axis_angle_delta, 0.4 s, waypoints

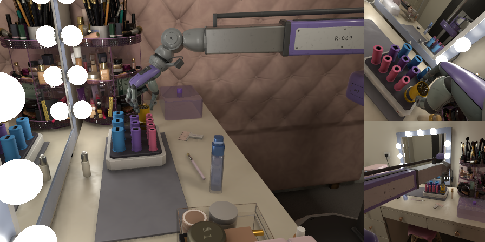R 814 -137 117, 0 0 -100, 97 26 0, 30, tips 14 22 121, 24 68 123, 6 68 122, -8 28 64, -17 31 56. Camera 816 745 447, -13 -91 -40, -99 14 0

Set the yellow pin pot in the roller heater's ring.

position: 0.0 0.0 -0.7; rotation: 0.74 0.68 -0.01 0.7; gripper: 1.6; thumb: 0.3 1.8 -0.5; index: -0.1 -1.0 -0.2; middle: 0.0 -0.8 -0.3; ring: 0.0 0.0 -0.1; little: 0.1 0.0 0.1
